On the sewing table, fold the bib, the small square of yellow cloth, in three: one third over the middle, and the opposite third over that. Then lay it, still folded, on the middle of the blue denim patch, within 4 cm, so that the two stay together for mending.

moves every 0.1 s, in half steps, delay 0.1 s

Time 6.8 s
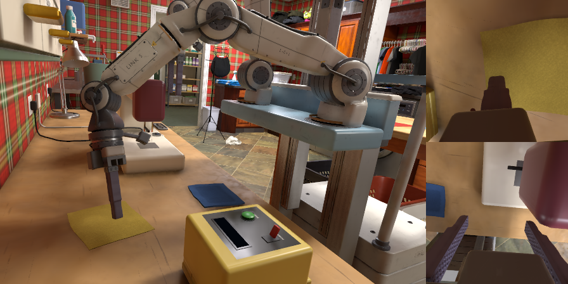C514 R466521485500600500457500590080e526418501 L455579380523594473439535571000e498474406

L462504547492500493500
L461520546493500495500
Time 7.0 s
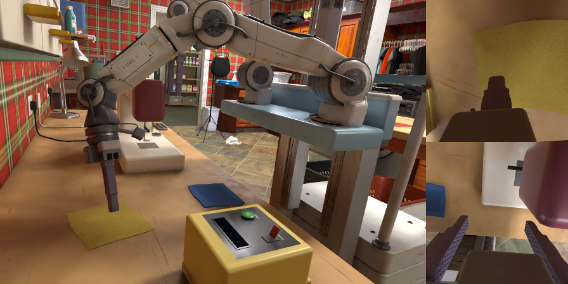C514 R466521485500600500457500590080e526418501 L450578385526592470440539570000e496480411

L465530541495500496500
L472532533496500497500
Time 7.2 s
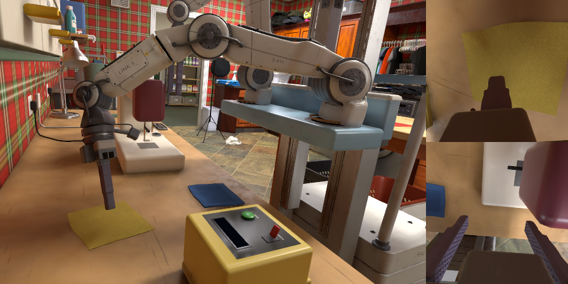C514 R466521485500600500457500590080e526418501 L448580388527591469441541569000e495483412

L481526524
L489516513
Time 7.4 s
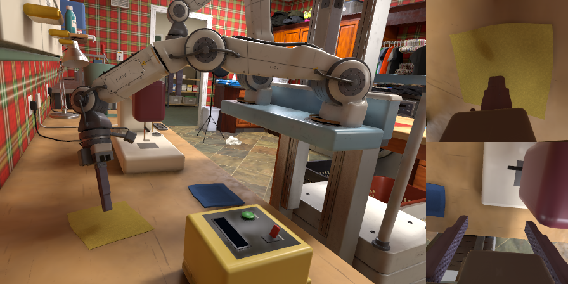C514 R466522485500600500457500590080e526418501 L446582391528591468441542569000e493490414

hold
hold
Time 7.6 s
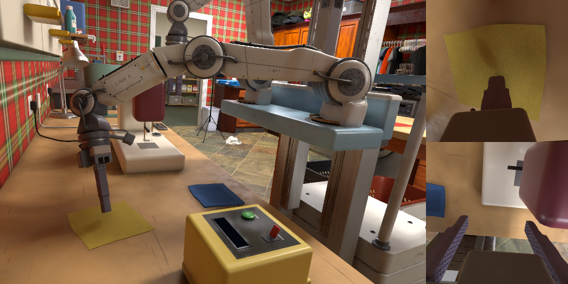C514 R466521485500600500457500590080e526418501 L445584392528591468441542569000e493494415

hold
L500500500500500500526
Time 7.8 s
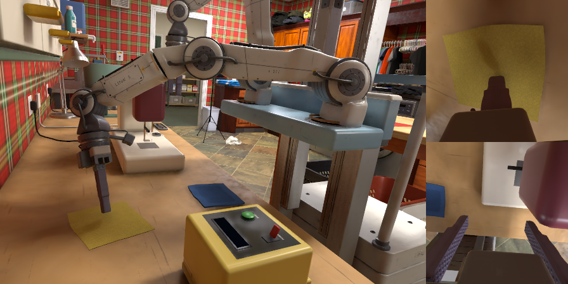C514 R466521485500600500457500590080e526418501 L445584392528591468441542569000e493494415

hold
hold
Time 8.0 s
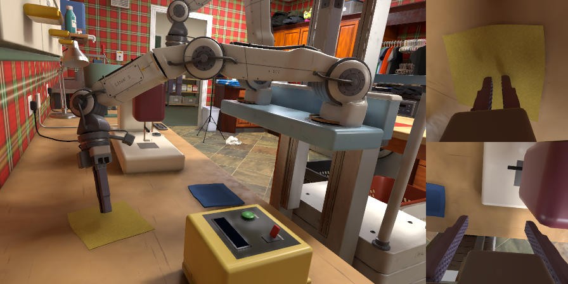C514 R466522485500600500457500590080e526418501 L445584392528591468441542569025e493494415

hold
L502498499501500502500
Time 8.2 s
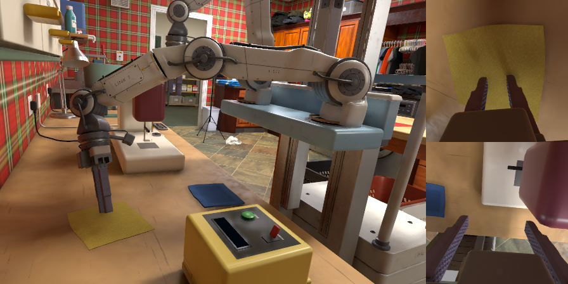C514 R466522485500600500457500590080e526418501 L445584392528591468441542569026e493494415

L510486488509500509500
L520472474520500517500
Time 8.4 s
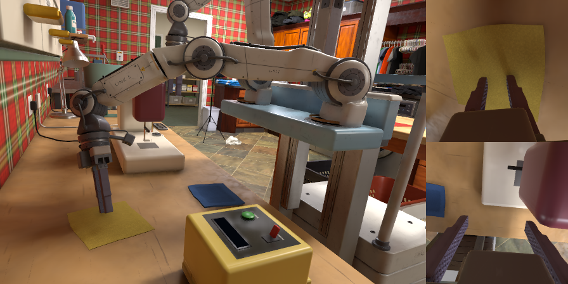C514 R466522485500600500457500590080e526418501 L445584392527591468441542569026e493494415

L534468457528500523500
L548478445533500528500
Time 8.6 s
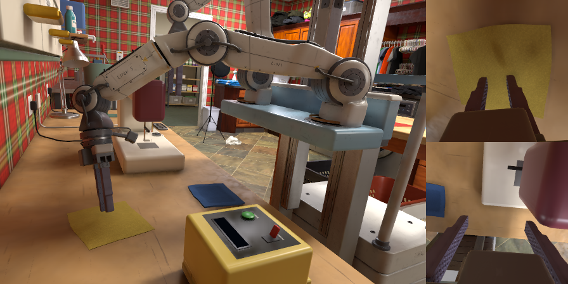C514 R466522485500600500457500590080e526418501 L446581390522594474439534571026e494486413

L556492439536498529500
L559502432536498529500
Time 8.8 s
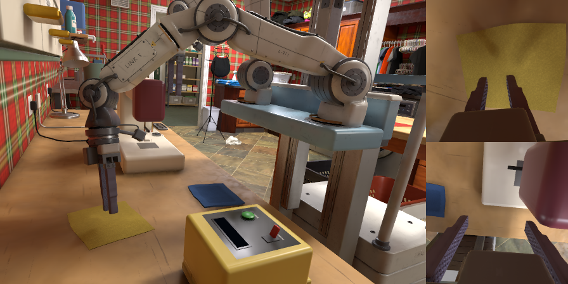C514 R466522485500600500457500590080e526418501 L450580385514598483437522574026e497475407

L553506438531500524500
L544506450524500519500
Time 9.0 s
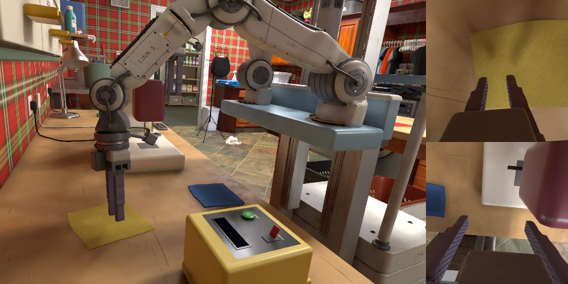C514 R466522485500600500457500590080e526418501 L457580378504600496435506575026e504465397

L526504468514500513500
hold
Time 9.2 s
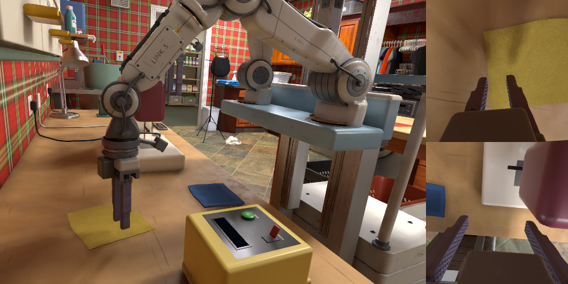C514 R466522485500600500457500590080e526418501 L459580375500600500435499576026e506464394

hold
hold
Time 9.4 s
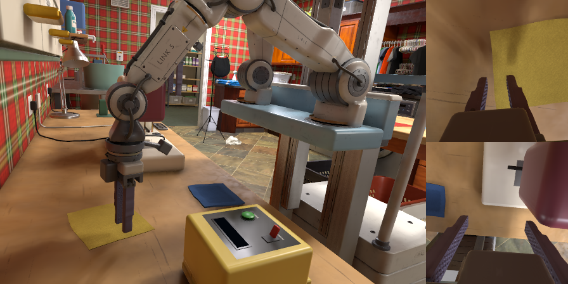C514 R466522485500600500457500590080e526418501 L460581374498600502435497576026e507462391

L500510500502500499500
L500522500
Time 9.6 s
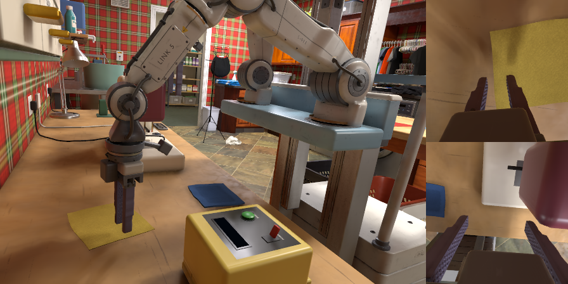C514 R466522485500600500457500590080e526418501 L460581374498600502435497576026e507463391

L500530500
L498532501502502499500
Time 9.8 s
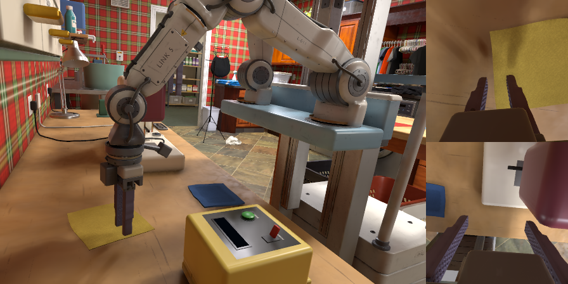C514 R466522485500600500457500590080e526418501 L460583374498600503435497576026e507464391

L498526501
L498520501
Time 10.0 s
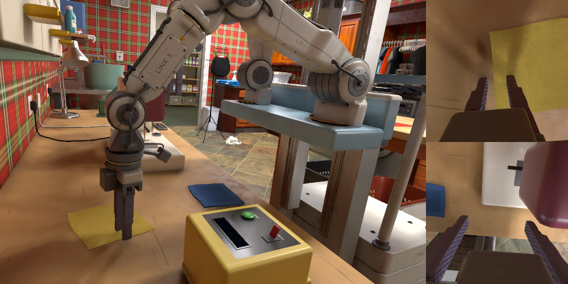C514 R466522485500600500457500590080e526418501 L460586374498600503435497576026e505467390

L499510498
hold
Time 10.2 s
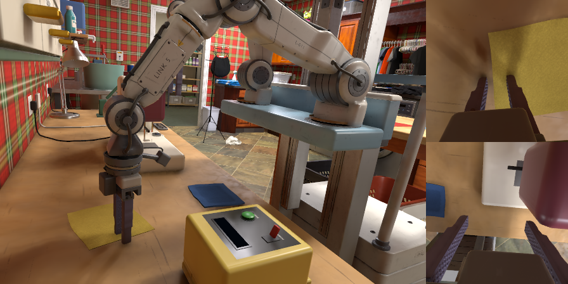C514 R466522485500600500457500590080e526418501 L460587374498600503435496576026e505467390

hold
L500504500500498500489
hold
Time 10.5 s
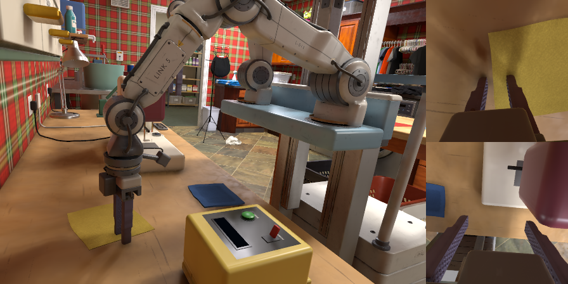C514 R466521485500600500457500590080e526418501 L460587374498600503435496576026e505468390

L500504500501500502500
L503504501500500500497
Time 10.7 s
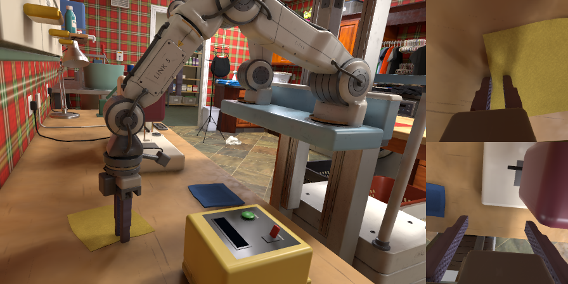C514 R466522485500600500457500590080e526418501 L460587374498600503435496576016e505468390

L503504501497500499500
L503504501491500491500
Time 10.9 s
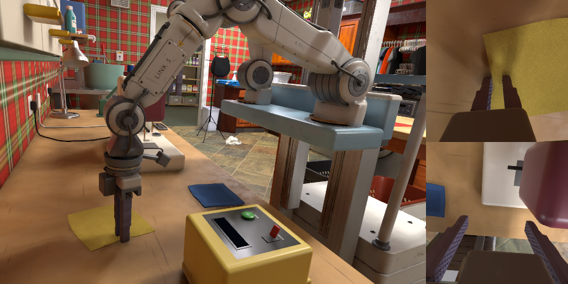C514 R466522485500600500457500590080e526418501 L460587374498600504435496576015e505468390

L501502502483500484500
L501502502474500477500
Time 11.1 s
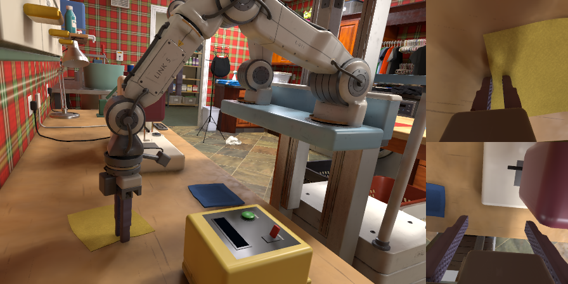C514 R466522485500600500457500590080e526418501 L460587374500600501435499576014e504468392

L501504502471500475500
L502504499468500474500
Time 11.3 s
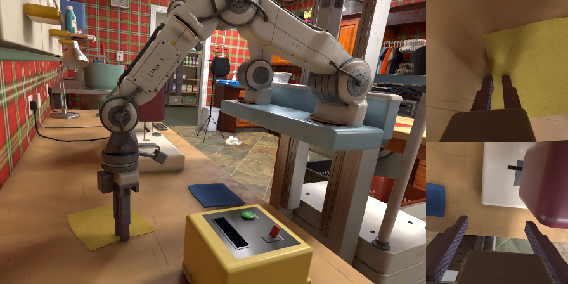C514 R466522485500600500457500590080e526418501 L460587374506600494435509576014e502470395

L502506499472500477500
L502508499480500483500
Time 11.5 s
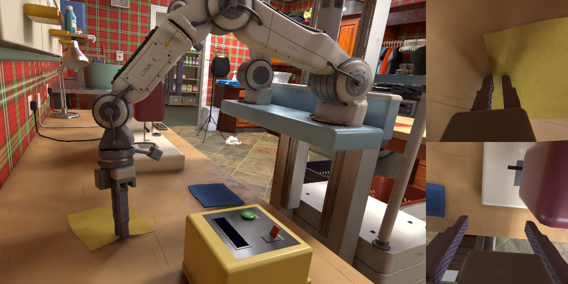C514 R466521485500600500457500590080e526418501 L460586374512598487436517575013e501471397

L502510499488500490503
hold
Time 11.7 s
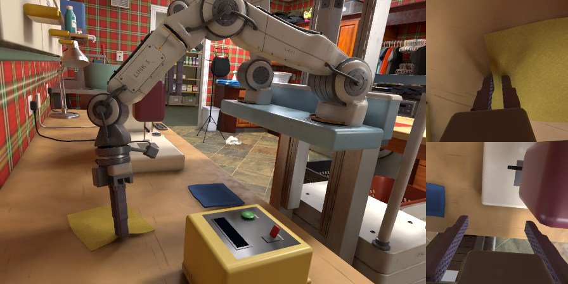C514 R466521485500600500457500590080e526418501 L459586374518597481437526573013e500474400

hold
hold
